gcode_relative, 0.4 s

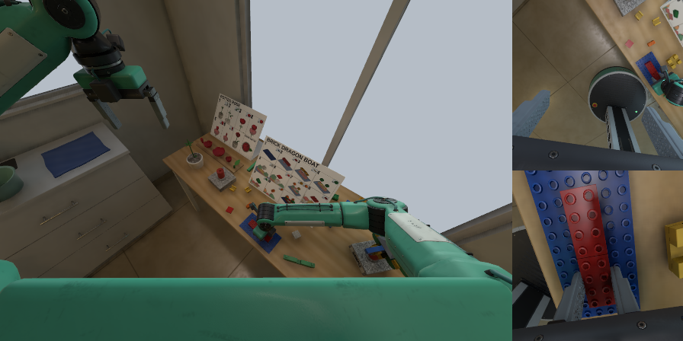R 409 -41 25, 0 -1 -100, 74 -68 1, 30. L 489 286 578, 0 0 -100, 0 -100 0, 110. Base. Camera 129 1 826, 64 0 -77, 0 -100 0

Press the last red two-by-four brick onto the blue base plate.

T1 G91 G1 X0.5 Y0.0 Z7.1 A0.1 B0.0 C0.0 S51.3
T2 G91 G1 X0.7 Y0.4 Z-0.4
M100 (base) 0.3 0.2 0.0
